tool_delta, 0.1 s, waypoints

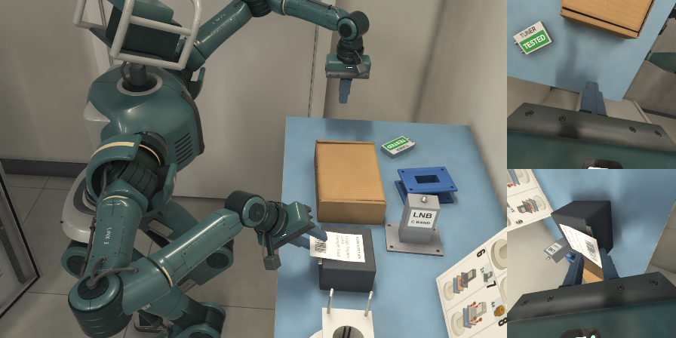R 134 838 769, 69 68 26, -71 70 6, 30. L 250 792 1246, 0 100 -1, -100 0 3, 0. Base. Camera 935, 1 64 77, 100 -1 0

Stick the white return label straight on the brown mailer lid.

R500500499500501500499 L500500500500500500504 B500500500
